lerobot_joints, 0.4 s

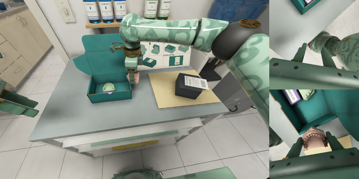R joints 111 16 -96 81 133 -107 22, 555 -53 125, -1 -1 -100, 97 -23 -1, 69. L joints 105 84 -74 130 149 -101 30, 378 275 197, 1 -43 -91, -77 -58 26, 44. Torso joints 225. Base. Head -8 50. Camera 193 -10 454, 64 -9 -77, -14 -99 0
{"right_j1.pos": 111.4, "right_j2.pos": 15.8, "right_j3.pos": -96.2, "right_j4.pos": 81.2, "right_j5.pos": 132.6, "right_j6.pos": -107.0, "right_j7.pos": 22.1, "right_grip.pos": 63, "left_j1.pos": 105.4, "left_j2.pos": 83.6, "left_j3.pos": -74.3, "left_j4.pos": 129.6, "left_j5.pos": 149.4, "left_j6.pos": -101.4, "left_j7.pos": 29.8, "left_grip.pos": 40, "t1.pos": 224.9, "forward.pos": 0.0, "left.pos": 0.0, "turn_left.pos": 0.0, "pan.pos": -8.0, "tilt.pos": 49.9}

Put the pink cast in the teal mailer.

{"right_j1.pos": 104.3, "right_j2.pos": 2.9, "right_j3.pos": -93.5, "right_j4.pos": 67.9, "right_j5.pos": 126.1, "right_j6.pos": -106.1, "right_j7.pos": 8.4, "right_grip.pos": 58, "left_j1.pos": 105.5, "left_j2.pos": 83.4, "left_j3.pos": -74.2, "left_j4.pos": 129.6, "left_j5.pos": 149.4, "left_j6.pos": -101.4, "left_j7.pos": 29.9, "left_grip.pos": 40, "t1.pos": 224.9, "forward.pos": 0.0, "left.pos": 0.0, "turn_left.pos": 0.0, "pan.pos": -7.9, "tilt.pos": 49.9}
